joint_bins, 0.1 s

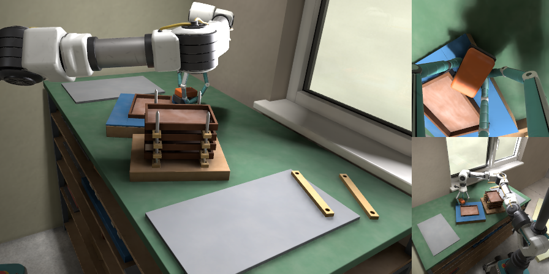R joints 67 102 -54 85 -78 90 -42, 416 -624 857, 6 9 -99, -89 -45 -9, 35, tips 0 -43 199, 6 13 194, -5 13 194. Torso joints 193. Base. Camera -738 -484 1290, 88 -17 -44, -15 -99 8

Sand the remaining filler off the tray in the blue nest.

128 128 129 132 127 128 132 30 128 128 128 128 128 128 128 128 128 128 128 128 128
